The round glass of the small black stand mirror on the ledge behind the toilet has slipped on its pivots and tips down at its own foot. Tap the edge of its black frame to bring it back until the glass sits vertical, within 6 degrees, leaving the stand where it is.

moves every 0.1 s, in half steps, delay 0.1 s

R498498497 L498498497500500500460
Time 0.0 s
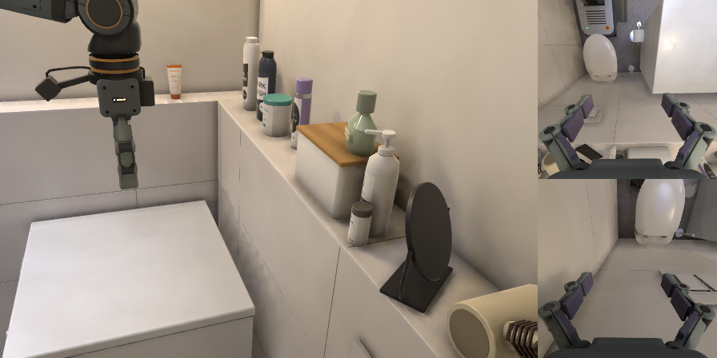C526 R557631289500600500466500594106e485602263 L453573399500600500466500594106e373505382

L493498500500502496460
L488498503500504488460
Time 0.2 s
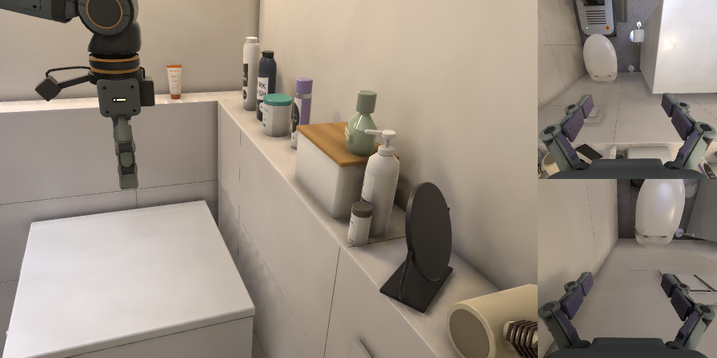C526 R557631289500600500466500594106e485602263 L453573399500600500466500594100e373505382

L483500506499508479460
L478500507497510473460
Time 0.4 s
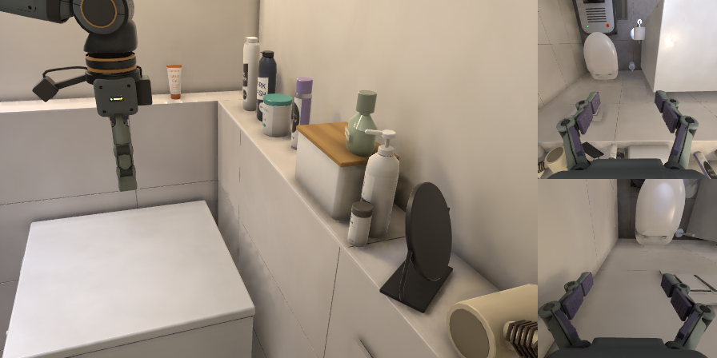C526 R557631289500600500466500594106e485602263 L452573400505600500467502595075e368510386

L483500506497512469460
L493498504498512468460
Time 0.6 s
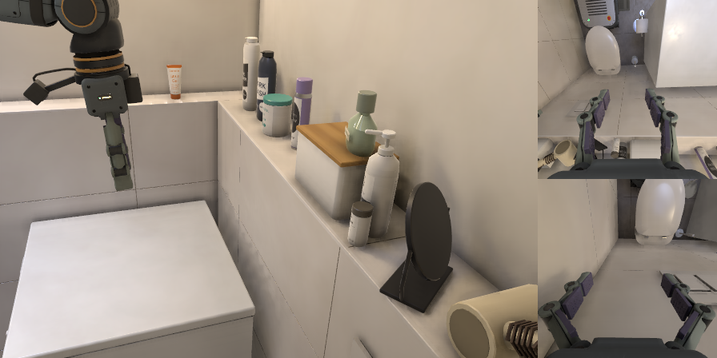C526 R557631289500600500466500594106e485602263 L450573400514599498471506596046e360520394

L508498502501514468460
L521498499501514468469
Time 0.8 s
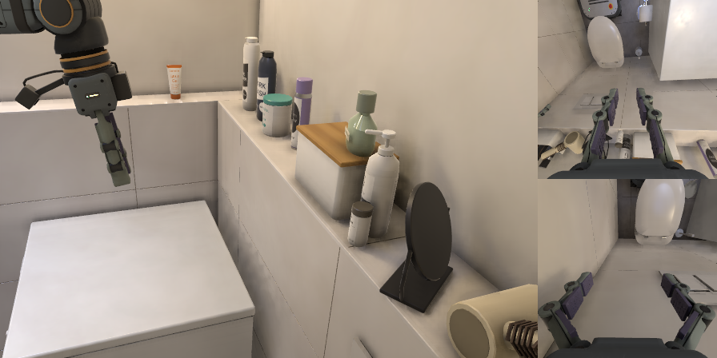C526 R556631289500600500466500594106e485602263 L450573401524597497475509597016e357532402

L536500493501514468500
L551500491499514465500e561672568
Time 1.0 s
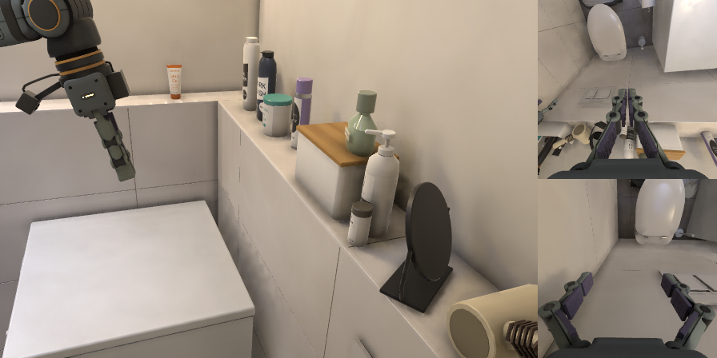C526 R557631289500600500466500594106e485602263 L453573401533594496481511597000e358547409

L566500491499514465500e582662549
L577498490498514463500e604658535
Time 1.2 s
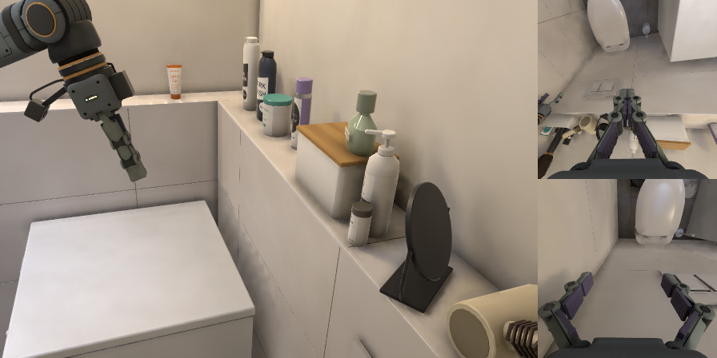C526 R557631289500600500466500594106e485602263 L459573401542590493486514598000e364561413

L584496491498512468500e623650518
L586492489499510469500e639638501
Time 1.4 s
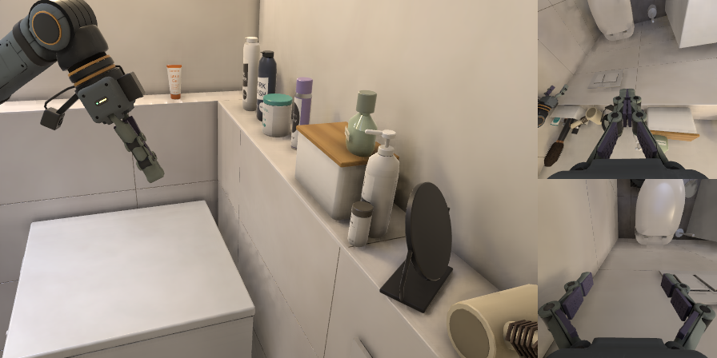C526 R557631289500600500466500594106e485602263 L466573400551586491492516598000e373573416

L588488488501508473500e651624483
L589488487504508476500e653606468
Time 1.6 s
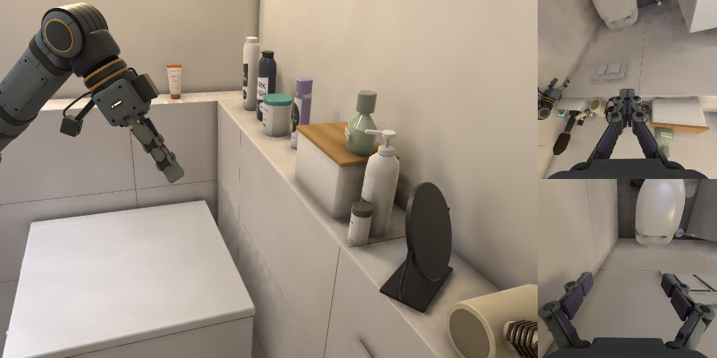C526 R557631289500600500466500594106e485602263 L473572400558581489496516599000e385584415

R498498497 L595486488503506479500
L602486489504504481500
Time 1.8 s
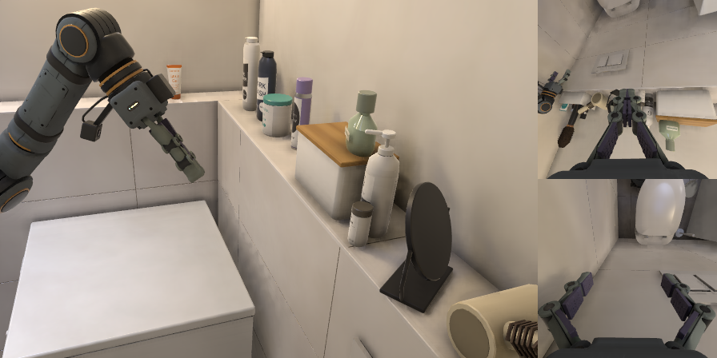C526 R557631289500600500466500594106e485602263 L481571399562577488499516599000e398592412

L609484489504502483500
L616484487506500487500
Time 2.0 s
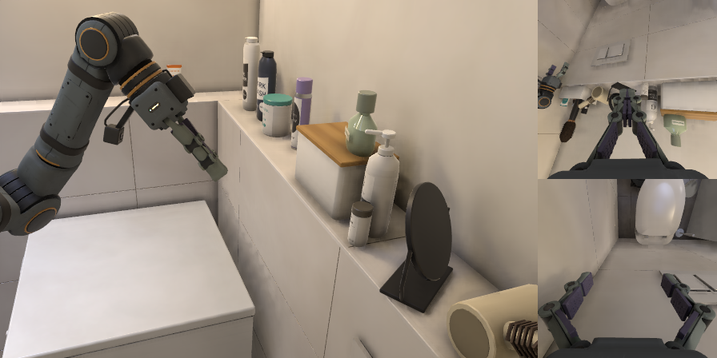C526 R557631289500600500466500594106e485602263 L491570399566574488501515599000e411597406

L620484487508500490500
L624486486509498492500
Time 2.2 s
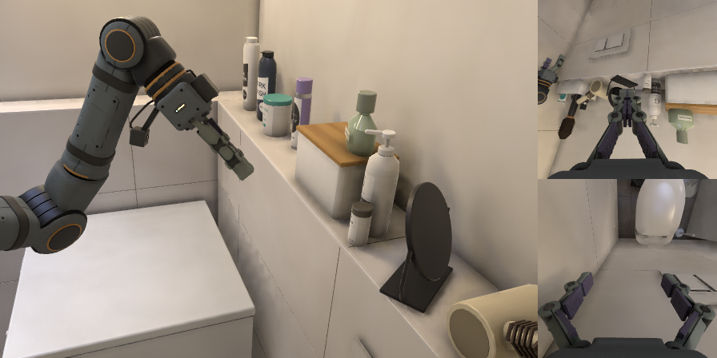C526 R557631289500600500466500594106e485602263 L501568398568572488502514599000e424598398

L627488487511498495500
L629488486514496500500
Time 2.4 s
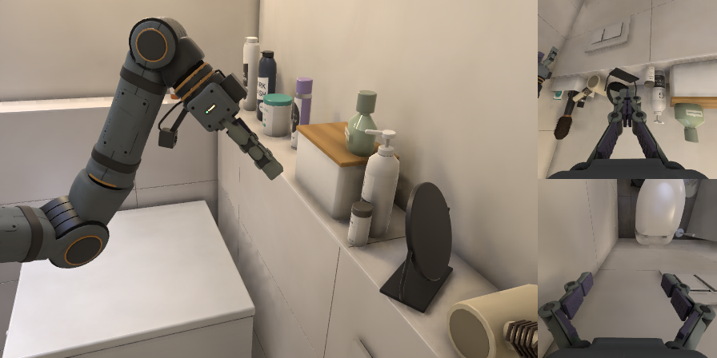C526 R557631289500600500466500594106e485602263 L512567397569572490502512599000e434597390

L622488485515494505500
L609490484516494506500
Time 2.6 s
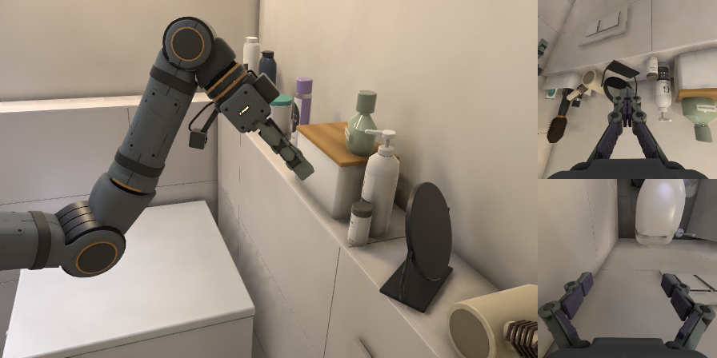C526 R557631289500600500466500594106e485602263 L523567396568573493501508600000e443593382

L588494486516494506500
L564496489513496506500
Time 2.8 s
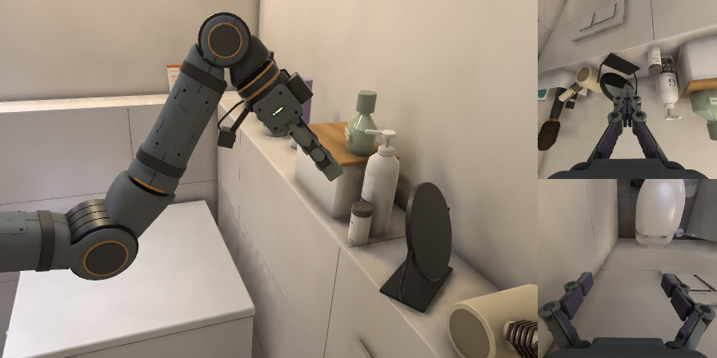C526 R557631289500600500466500594106e485602263 L532566394566575497500504600000e448588376

L541498493509496503500
L519498500
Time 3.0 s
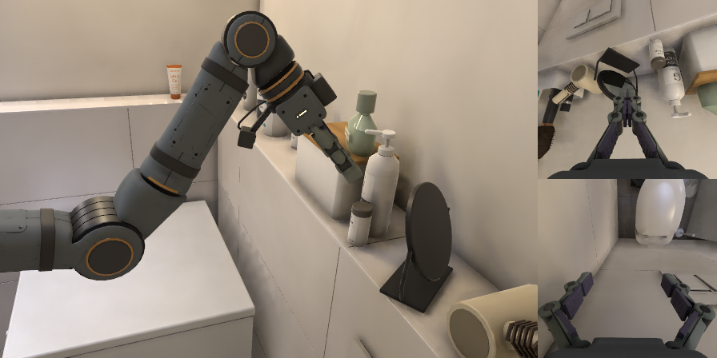C526 R557631289500600500466500594106e484602263 L537566393565576500499501600000e451585373

hold
hold
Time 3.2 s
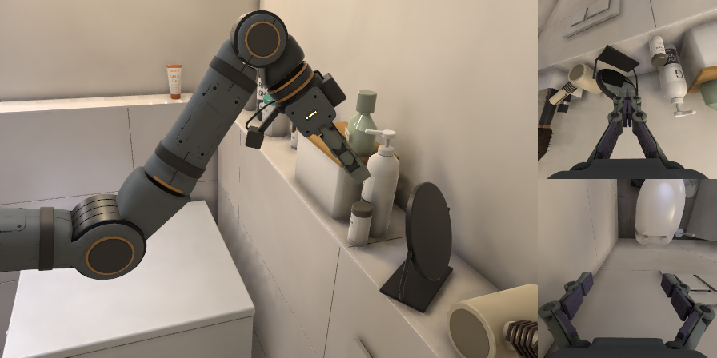C526 R557631289500600500466500594106e485602263 L538566393565576501498500600000e451584372

hold
L497498499
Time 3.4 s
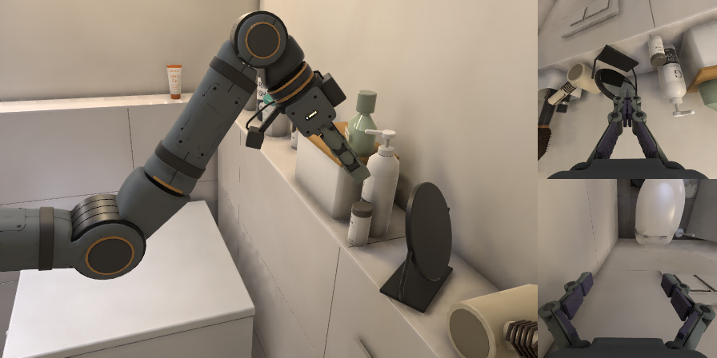C526 R557631289500600500466500594106e485602263 L537566394565576501498500600000e451584373

hold
hold
L496496498
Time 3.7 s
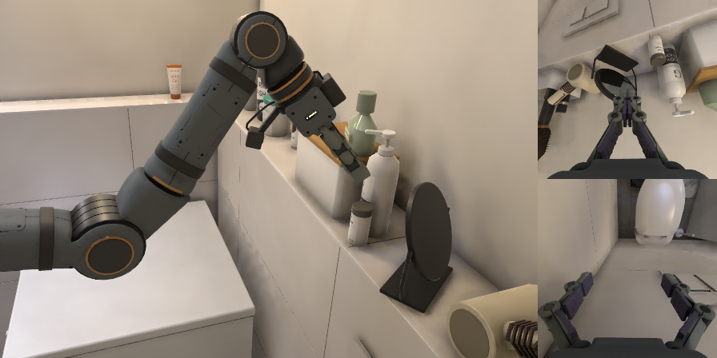C526 R557631289500600500466500594106e485602263 L538566394565576501498500600000e451584372

L493496497
hold
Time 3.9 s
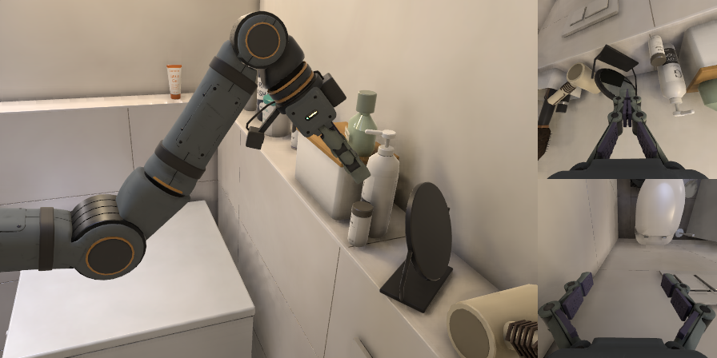C526 R557631289500600500466500594106e485602263 L537566394565576501498500600000e451584372

hold
L497498499
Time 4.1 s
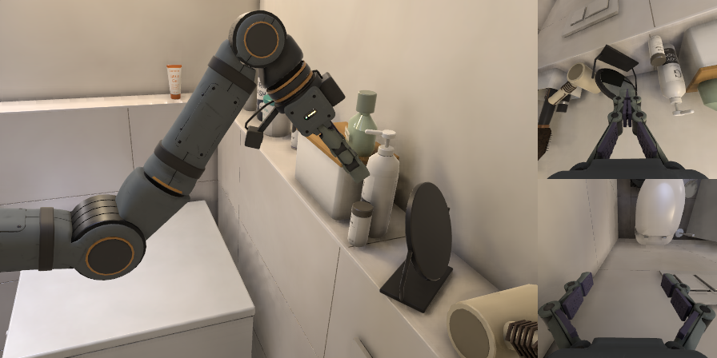C526 R557631289500600500466500594106e485602263 L537566394565576501498500600000e451585372

hold
L500500500
L518506505
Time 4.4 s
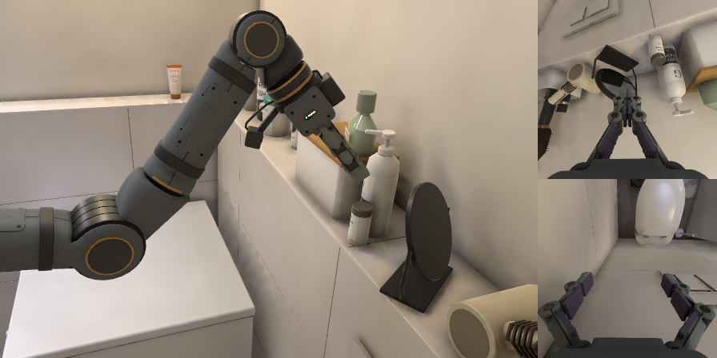C526 R557631289500600500466500594106e485602263 L537566394565576501498500600000e451584373

L538516511
L559522514
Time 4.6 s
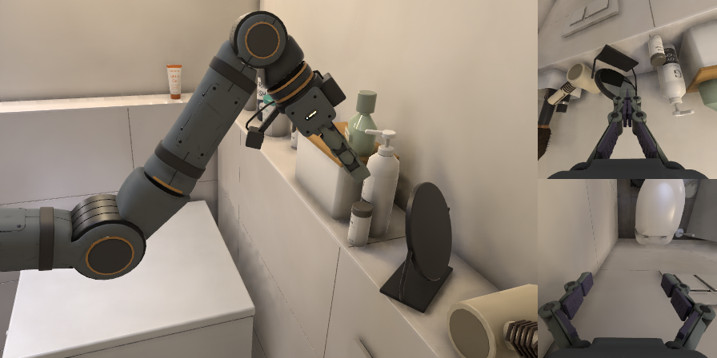C526 R557631289500600500466500594106e485602263 L539566394565576501498500600000e452583372

L568526513
L564522506
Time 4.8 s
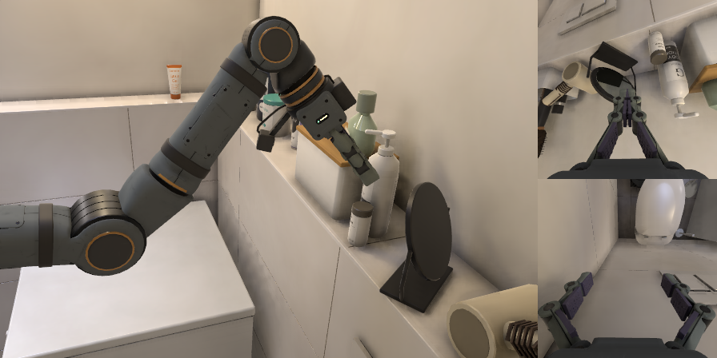C526 R557631289500600500466500594106e485602263 L543568395565576501498500600000e452582372

L554514498
L538500489
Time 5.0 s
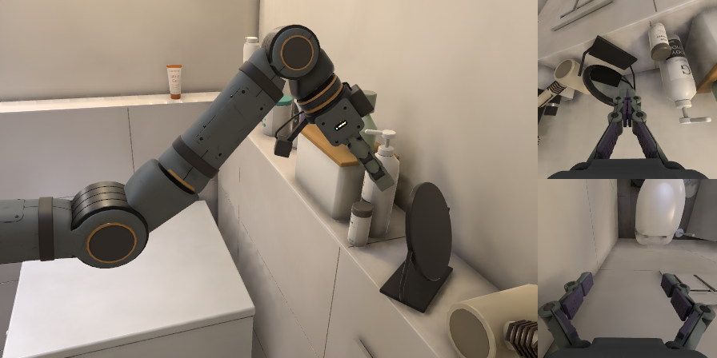C526 R557631289500600500466500594106e485602263 L549571396564576501498500600000e453578371

L525490484
L519484481
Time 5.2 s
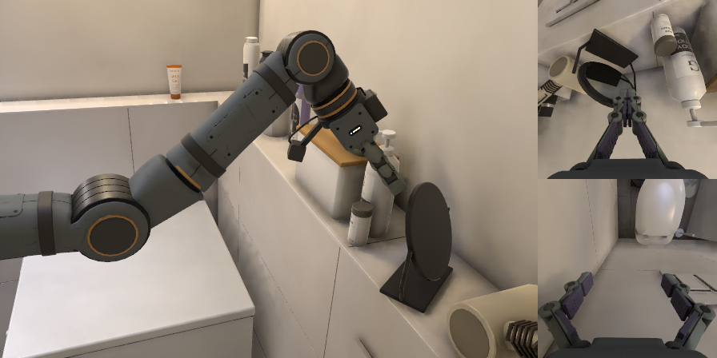C526 R557631289500600500466500594106e484602263 L553572396565576501498500600000e454575370

L519484481
L520486480
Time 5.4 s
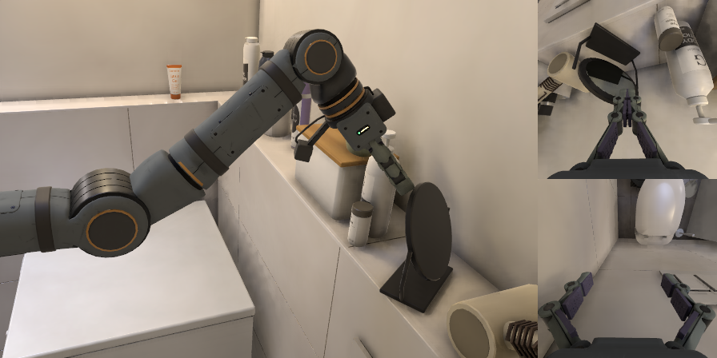C526 R557631289500600500466500594106e484602263 L555570395565576501498500600000e455573369

L520488480
L519490481
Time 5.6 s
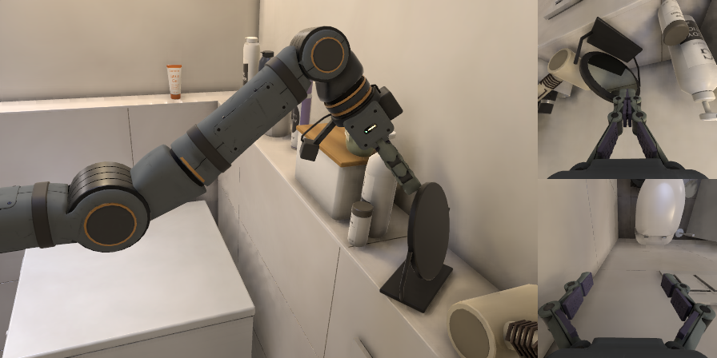C526 R557631289500600500466500594106e484602263 L557569393565576501498500600000e455570368

L514492484
L505494490
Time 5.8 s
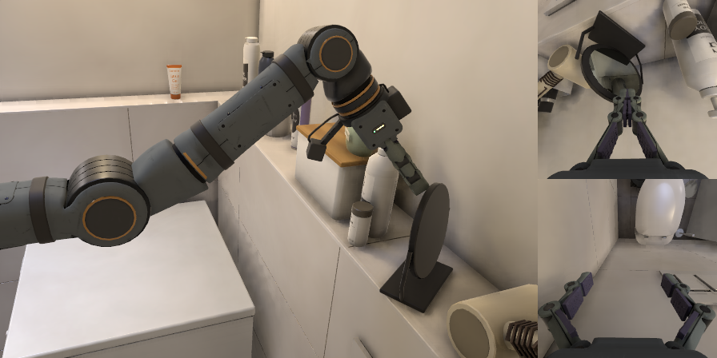C526 R557631289500600500466500594106e485602263 L559569392565576501498500600000e456567367

hold
hold
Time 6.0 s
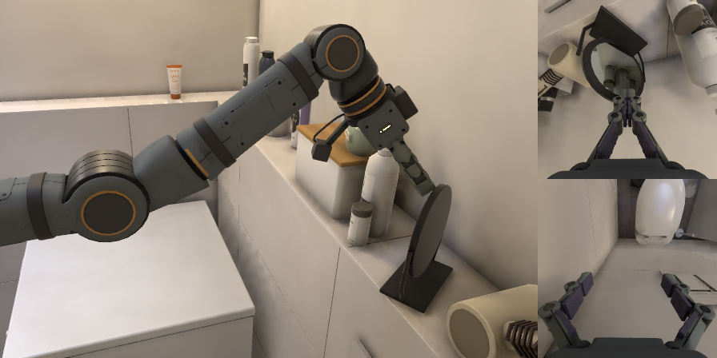C526 R557631289500600500466500594106e485602263 L561568391565576501498500600000e456565366

hold
hold
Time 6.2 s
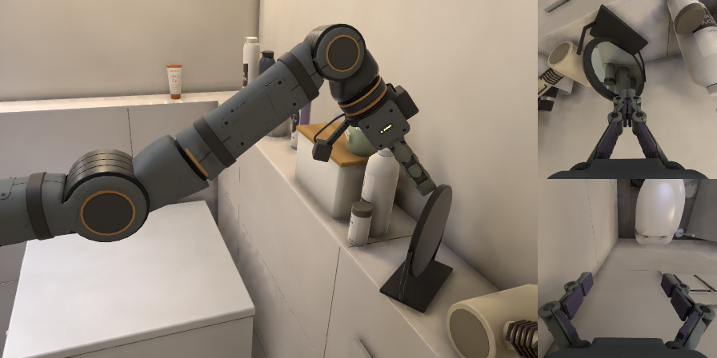C526 R557631289500600500466500594106e485602263 L561568391565576501498500600000e456565366

hold
hold
hold
L493498500
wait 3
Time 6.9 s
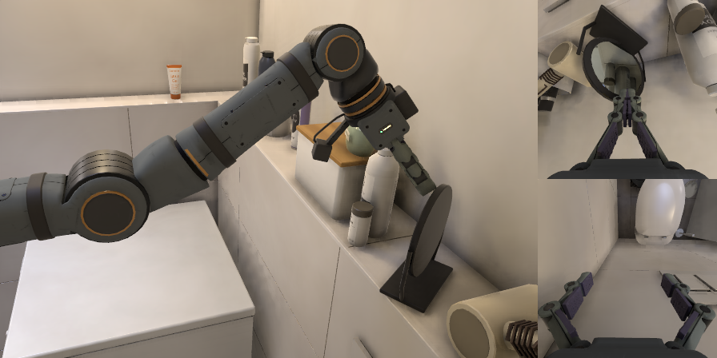C526 R557631289500600500466500594106e485602263 L560568391565576501498500600000e456565366

L479494501
L463490505
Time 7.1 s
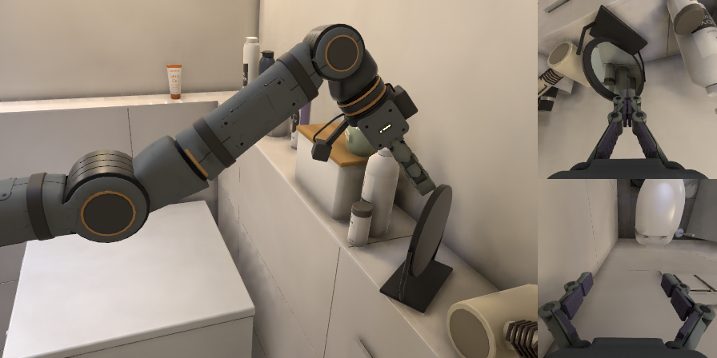C526 R557631289500600500466500594106e485602263 L560568391565576501498500600000e456566367

L438484511501500497500
L420484513500500496540
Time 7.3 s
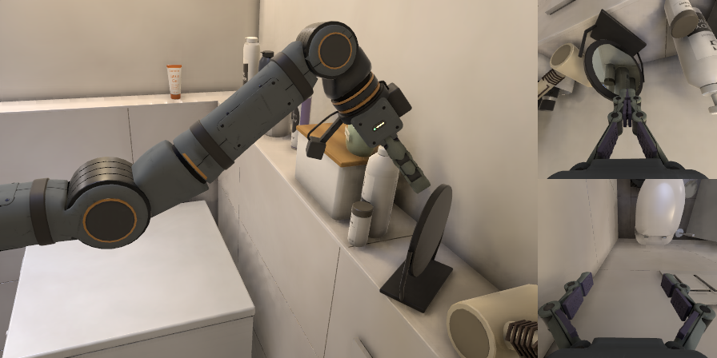C526 R557631289500600500466500594106e485602263 L556567392566575502498500600000e455571368

L407484510500500496540
L402486506500500496540
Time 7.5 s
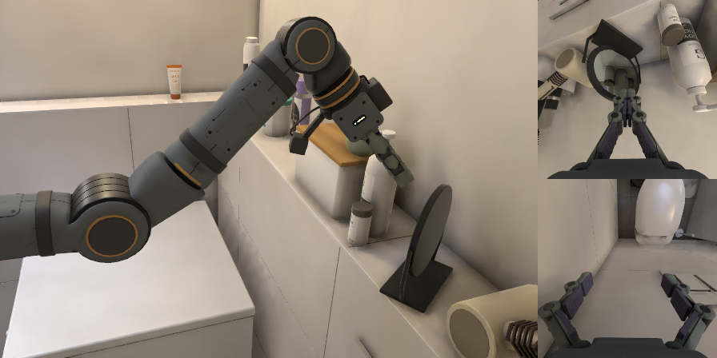C526 R557631289500600500466500594106e485602263 L551566393567574502498500600000e455574369

L400488503500500496540
L402490499500502496540
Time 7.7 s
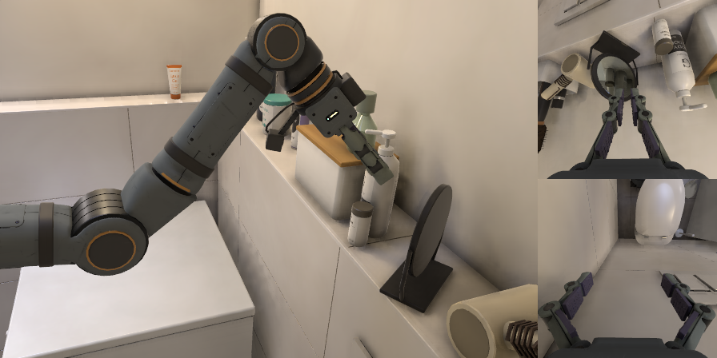C526 R557631289500600500466500594106e485602263 L541564393569573502497500600024e452584372

L410492497501502497540
L421494496499502498540
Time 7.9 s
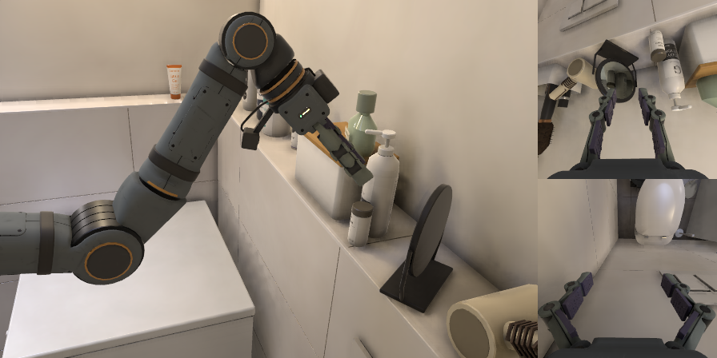C526 R557631289500600500466500594106e485602263 L533564393570571502498500600052e449589374

L438496497499500498540
L455498496499500498540
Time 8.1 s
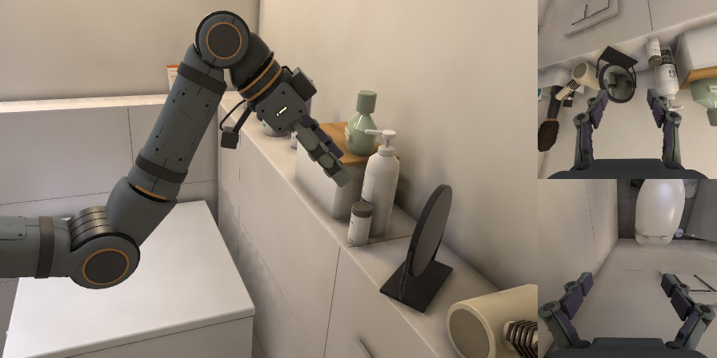C526 R557631289500600500466500594106e485602263 L527563393571571502498500600080e447592376

L472498497
hold
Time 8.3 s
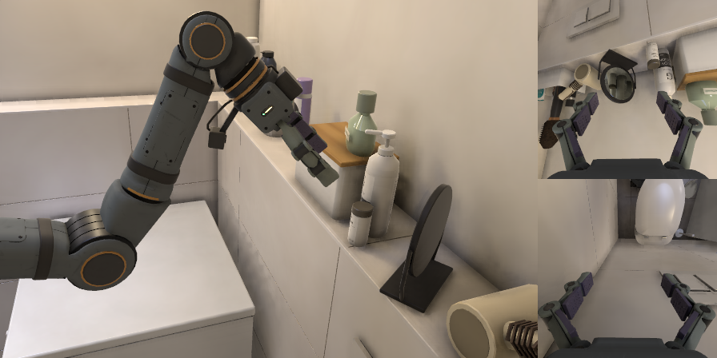C526 R557631289500600500466500594106e485602263 L524563393571570502497500600106e446593377

hold
hold
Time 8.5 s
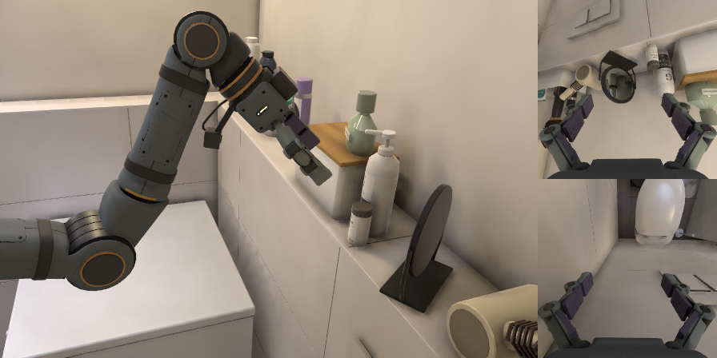C526 R557631289500600500466500594106e485602263 L524563393571570502498500600106e446593377

hold
hold
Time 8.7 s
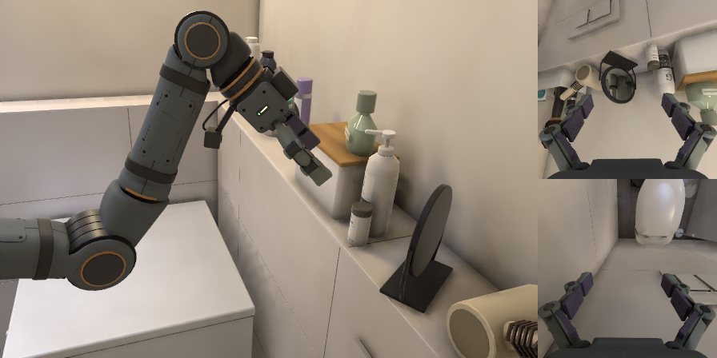C526 R557631289500600500466500594106e485602263 L524563393571571502498500600106e446593377

L497498499
hold
L500498500
hold
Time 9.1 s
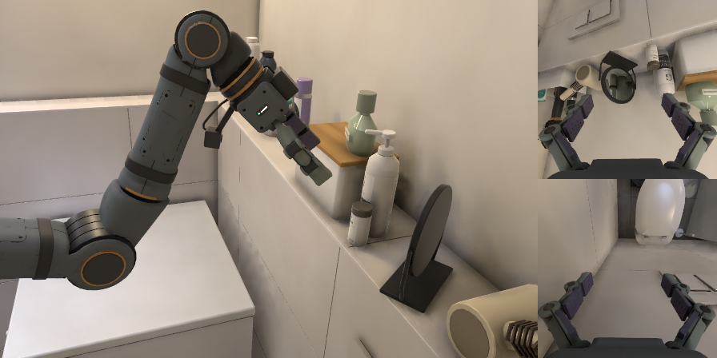C526 R557631289500600500466500594106e485602263 L524563393571571502498500600106e446593377

hold
hold
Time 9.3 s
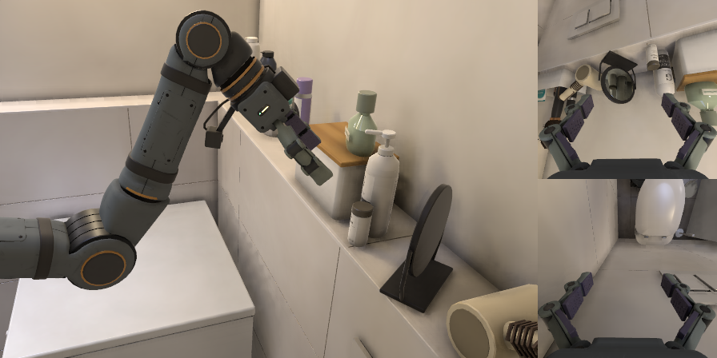C526 R557631289500600500466500594106e485602263 L524563393571571502498500600106e446593377

L496496498
hold
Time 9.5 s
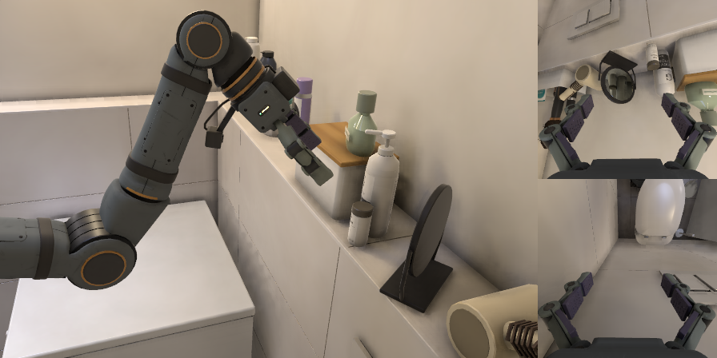C526 R557631289500600500466500594106e485602263 L524563393571571502498500600106e446593377

hold
hold
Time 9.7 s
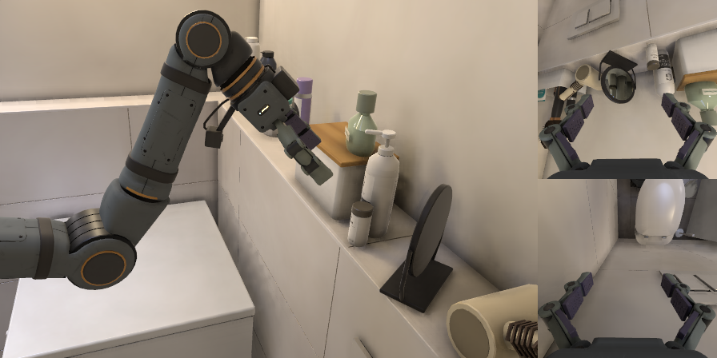C526 R557631289500600500466500594106e485602263 L524563393571571502498500600106e446593377

hold
hold
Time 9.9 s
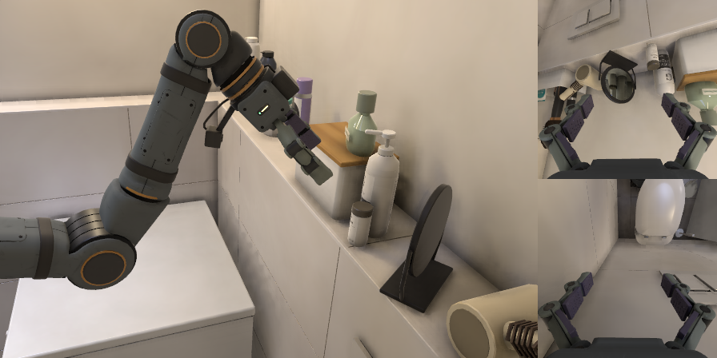C526 R557631289500600500466500594106e485602263 L524563393571571502498500600106e446593377

hold
hold
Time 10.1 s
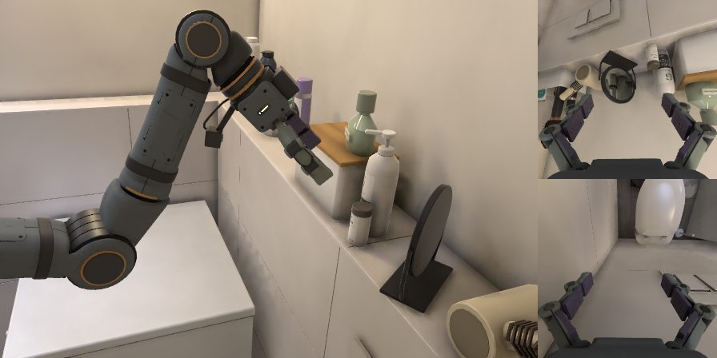C526 R557631289500600500466500594106e485602263 L524563393571571502498500600106e446593377

done
